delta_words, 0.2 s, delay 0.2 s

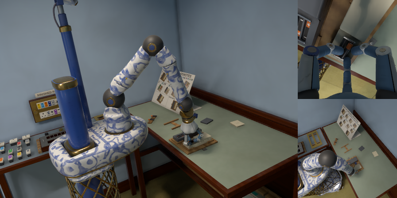R 141 720 1224, 9 98 19, 45 13 -88, 20, tips 0 -18 133, 15 9 133, -17 9 133. Base. Camera 760, -4 34 94, 99 13 0

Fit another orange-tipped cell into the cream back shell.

R left 3 up 9 away 6 tipnear 6 tipleft 3 close 1t500500500i500500500m502499500
